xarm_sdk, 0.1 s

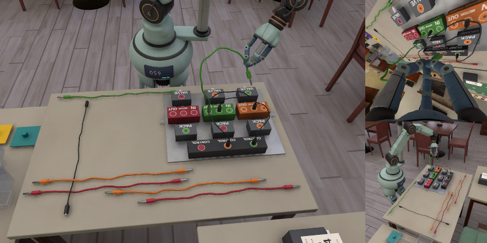R 305 367 262, 34 -50 -80, 75 65 -9, 0, tips 0 -7 147, 3 3 147, -8 6 148. Base. Camera 1131 138 884, -65 -1 -76, -3 100 1
arm.set_servo_cartesian([304.9, 367.4, 261.6, -173.5, 36.6, 134.9])
arm.set_gripper_position(0)
arm.move_thumb(0.0, -6.9, 147.4)
arm.move_index(3.4, 2.8, 147.0)
arm.move_middle(-7.5, 6.3, 148.2)
base.move(0.0, 0.0, 0.0)

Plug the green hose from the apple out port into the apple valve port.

arm.set_servo_cartesian([269.2, 397.4, 242.0, -160.0, 35.4, 146.9])
arm.set_gripper_position(101)
arm.move_thumb(0.0, 11.9, 136.7)
arm.move_index(-16.6, -9.8, 131.1)
arm.move_middle(15.9, -8.8, 130.6)
base.move(0.0, 0.1, 0.0)
